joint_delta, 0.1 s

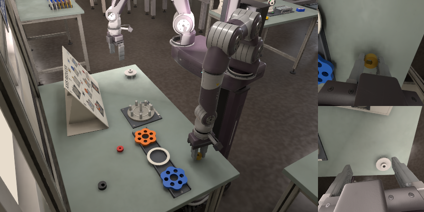R joints 43 18 29 102 0 31 -43, 323 -432 203, 0 0 -100, 0 -100 0, 94. L joints 15 40 38 102 -31 0 -90, 349 269 32, 0 0 -100, -96 26 0, 31. Torso joints 803. Base. Camera 899 687 804, -49 -62 -61, -79 61 2

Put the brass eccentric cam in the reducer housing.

R500500500500500500499500 L475493435572555500556469 B500500500
